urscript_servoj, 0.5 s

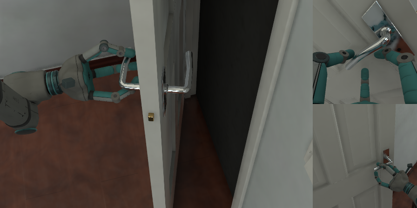R joints -30 16 41 102 -101 93 -38, 601 29 1000, 62 -77 11, -17 -27 -95, 54, tips 0 -39 177, 31 18 178, -31 18 178. Camera 23 -437 1918, 46 32 -83, 52 -85 -4
servoj([-0.5204, 0.2806, 0.7092, 1.7844, -1.7593, 1.6178, -0.6668])
rq_move(180)
set_thumb([0.000, -0.039, 0.177])
set_index([0.031, 0.018, 0.178])
set_middle([-0.031, 0.018, 0.178])

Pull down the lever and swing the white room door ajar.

servoj([-0.5210, 0.2857, 0.7157, 1.7636, -1.7581, 1.6448, -0.5841])
rq_move(168)
set_thumb([0.000, -0.042, 0.179])
set_index([0.036, 0.020, 0.179])
set_middle([-0.036, 0.021, 0.179])
